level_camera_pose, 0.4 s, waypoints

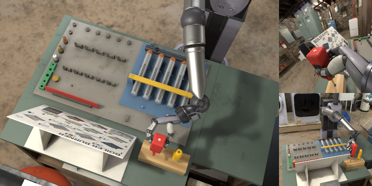R 91 1125 290, -31 34 -88, -94 0 34, 36, tips 12 11 104, 17 60 105, 3 61 105, -11 62 102. Base. Camera 1344, 2 92 39, 100 -3 0
R523781322469534412406500534036t500500500i500500500m500500500r500500500 B500500500

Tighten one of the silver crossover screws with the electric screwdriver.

R525766327469534412406500534022t503530492i500483495m501489497r500497499
